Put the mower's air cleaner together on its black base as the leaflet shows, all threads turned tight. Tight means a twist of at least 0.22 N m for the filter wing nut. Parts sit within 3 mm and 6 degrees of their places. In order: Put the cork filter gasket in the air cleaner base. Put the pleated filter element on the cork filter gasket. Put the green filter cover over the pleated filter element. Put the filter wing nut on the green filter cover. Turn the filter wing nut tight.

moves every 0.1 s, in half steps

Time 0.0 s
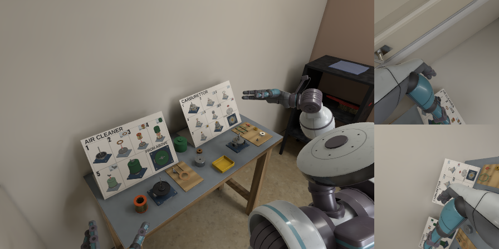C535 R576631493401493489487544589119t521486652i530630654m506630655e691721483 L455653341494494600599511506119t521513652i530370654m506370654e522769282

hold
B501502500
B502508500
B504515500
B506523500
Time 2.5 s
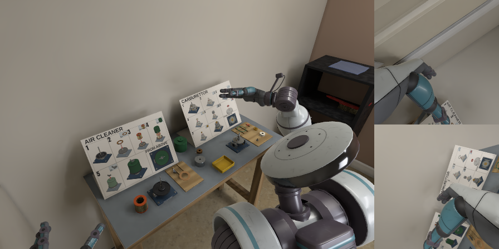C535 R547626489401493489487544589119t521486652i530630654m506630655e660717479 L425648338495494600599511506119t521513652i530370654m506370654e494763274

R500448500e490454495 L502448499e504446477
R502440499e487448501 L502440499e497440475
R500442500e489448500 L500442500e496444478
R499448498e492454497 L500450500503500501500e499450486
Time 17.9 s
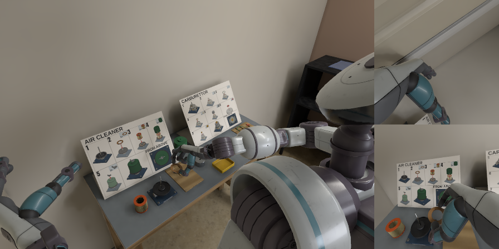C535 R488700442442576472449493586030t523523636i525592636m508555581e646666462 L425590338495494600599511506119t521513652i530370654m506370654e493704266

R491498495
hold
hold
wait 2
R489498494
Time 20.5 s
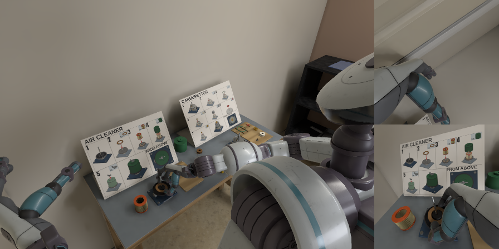C535 R470722430445576466447500585030t524523635i524592636m508555581e627677454 L425590338495494600599511506119t521513652i530370654m506370654e494704266

hold
R499500498
hold
hold
Rt500502500i500498500
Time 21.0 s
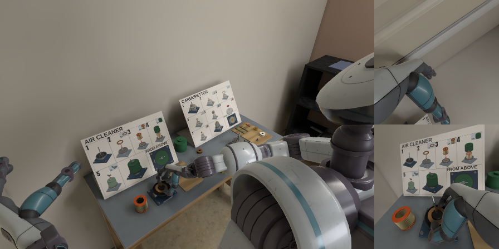C535 R470722430445576466447500585030t524523635i524593636m508555581e627677454 L425590338495494600599511506119t521514652i530370654m506370654e494704266

Rt501500500i500499500
Rt500499501i500501501
Rt499499502i500501502
R500498500i499502503
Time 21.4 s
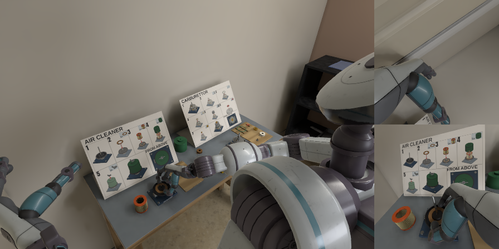C535 R470722430445576466447500585030t525524636i524593637m508555581e627677454 L425590338495494600599511506119t521513652i530370654m506370654e494704266

Rt500497504i499502503
Rt500492510i498506510m500500501
Rt497487514i497511515m500499506
Rt493485514i497516516m500499508
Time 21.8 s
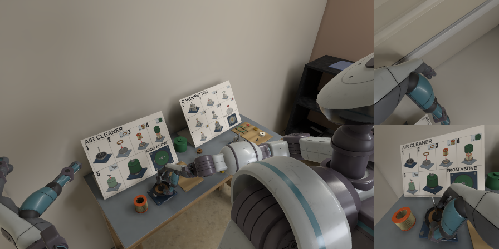C535 R471721431445576466447499585027t525525645i523591647m508555583e627677454 L425590338495494600599511506119t521513652i530370654m506370654e494704266

R497510497t493484508i498515510m500499508
Rt497482503i499517505m500500506
Rt498478500i499519501m500500503
Rt499479498i498522499m500501502
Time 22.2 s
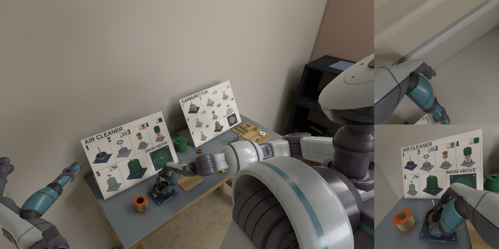C535 R471719431444575467447498585025t524527652i523591657m508554591e628677454 L426590338495494600599511506119t521513652i530370654m506370654e494704266

Rt499477498i497525498
Rt496483501i498526498m500500501
Rt495486503i498519498
Ri498514498
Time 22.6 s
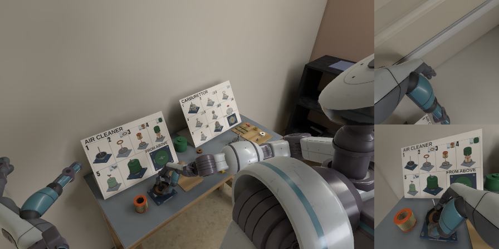C535 R471719430444575466447499585028t526525651i523593656m508554593e628677454 L426590338495494600599511506119t521513652i530370654m506370654e494704266

Rt496488502i499510498
R493522498t496489501i499508499m500500497
R494518496t495488501i498510500m500500496
R494512496
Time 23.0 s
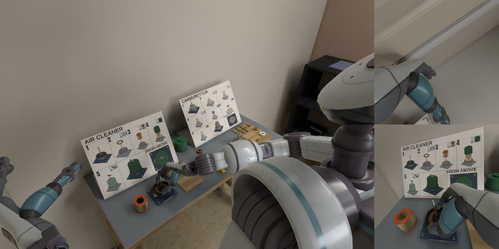C535 R471719431445575465446500584028t526525652i523593654m508554590e627676455 L426590338495494600599511506119t521514652i530370654m506370654e494704266

R494506496t496487501i498511501m500500498
R499496498
R504480500i499511501m500500501e504488509
R520462512t498487501e516474519
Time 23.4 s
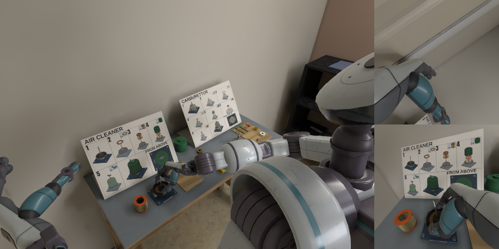C535 R470718431445576465447500585032t523523653i522596655m508554588e627675455 L425590338495494600599511506119t521513652i530370654m506370654e493704266

R540450525502500499500t499492500i500506500m500500504e537462528
R548450530
R539464523m500500503
R521482511
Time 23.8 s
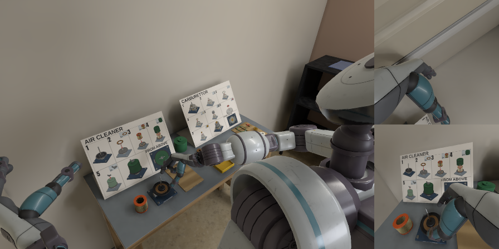C535 R479708436445576466447499585049t522511653i522605655m508554592e635669460 L426590338495494600599511506119t521514652i530370654m506370654e493704266

R506494504
R500500500499500498500
hold
hold
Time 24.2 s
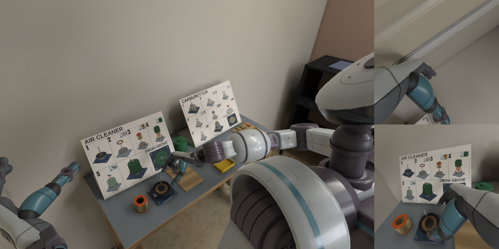C535 R479706436445577466447500585049t522510653i522605655m508554593e636668461 L425590338495494600599511506119t521513652i530370654m506370654e493704266

R500502500
hold
hold
R500504500
hold
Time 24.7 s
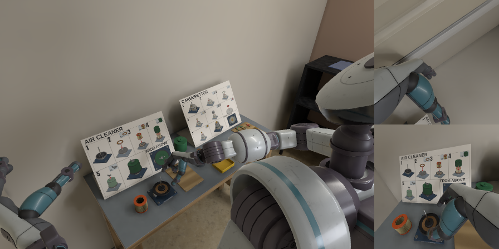C535 R479707436445577466447500585049t522510653i522605655m508554593e636668461 L425590338495494600599511506119t521513652i530370654m506370654e493704266

hold
hold
hold
Rt500497501i501504501m500500505
Rt500491501i504510501m499505525
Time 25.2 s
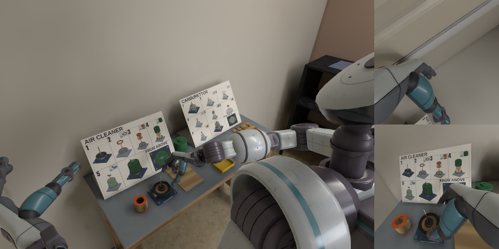C535 R479707436445577466447500585052t521509654i522608656m508554596e636668461 L425590338495494600599511506119t521513652i530370654m506370654e493704266

Rt500487501i508519500m498531551
Rt500483499i507518499m500558553
Rt500486498i507509499m501568534
Rt500490498i505506499m503547511
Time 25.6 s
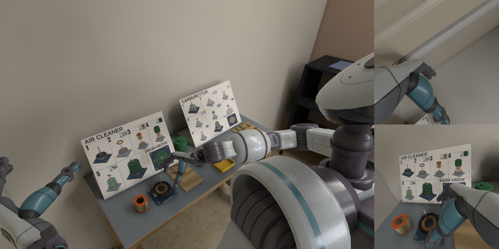C535 R479707436445577466447500585111t521490653i531627655m508616655e636668461 L425590338495494600599511506119t521513652i530370654m506370654e493704266

Rm502521501
Rt500497499m501508499
hold
R500498500t500501500i500498500m500498500
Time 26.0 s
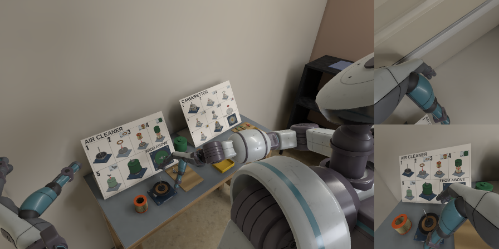C535 R479707436445577466447500585119t522486652i533628654m509629654e636668461 L425590338495494600599511506119t521513652i530370654m506370654e493704266

R503488501500498500500t500505501i500495500m500493500
R504474500501496497500t500508501i500492500m500490500
R493462492503492497500t500510501i501493499m500489500e484462519
R472458479504488494500t500510500m500489500e459454521
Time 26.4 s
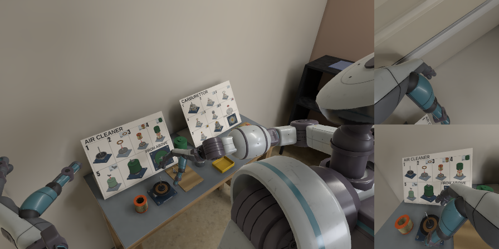C535 R479701435448578465444499583100t522496653i533616655m509617654e635664463 L425590338495494600599511506119t521513652i530370654m506370654e493704266

R443474458507484491500t500511500i500495499m500489500e423458513
R422494443508480488500t500506500m500495500e397466502
R416518439508480488500t500506500i500496500m500496500e394476492
R425528446507482491500t500504500i500496500e406484485
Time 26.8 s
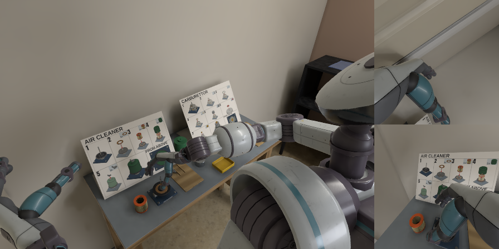C535 R464702424459583463433500575085t522505653i533612655m509609654e617657464 L425590338495494600599511506119t521513652i530370654m506370654e493704266

R450532461504488494500i500496500
R474524478503494497500t500503500i500499500m500499500
R493516492502498499500t500507500i500498500m500497500
R497506499t499500500m500500501
